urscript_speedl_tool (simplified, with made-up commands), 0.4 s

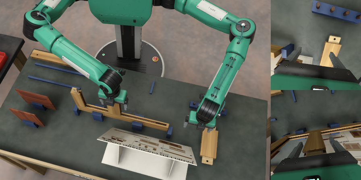R -99 1055 488, 0 100 0, 97 0 -26, 95. L 282 1162 418, -1 100 0, 97 1 -22, 101. Base. Camera 1244, -1 88 47, 100 1 0

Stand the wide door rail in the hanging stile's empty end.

right: speedl(in_tool([0.000, 0.000, 0.000, 0.00, 0.00, 0.00]), a=5)
right: rq_move(34)
left: speedl(in_tool([-0.050, 0.162, 0.046, 0.00, 0.29, 0.00]), a=5)
left: rq_move(22)
set_base([0.000, 0.000, 0.000])
